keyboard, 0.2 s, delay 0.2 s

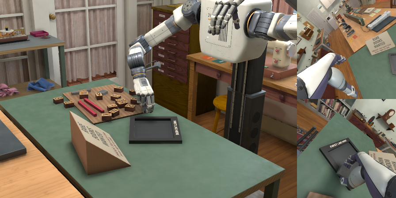R -1 685 1595, 0 100 0, 38 0 -92, 31, tips 15 23 124, 23 69 125, 6 69 125, -10 42 56, -22 42 51. L 245 244 1220, 0 100 0, 80 0 60, 96, tips 15 12 123, 21 -106 124, 4 -106 125, -13 -107 122, -28 -104 102. Base. Camera 744, 0 37 93, 100 -1 0

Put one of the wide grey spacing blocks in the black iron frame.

R> d24 f2 s47 e6 x15
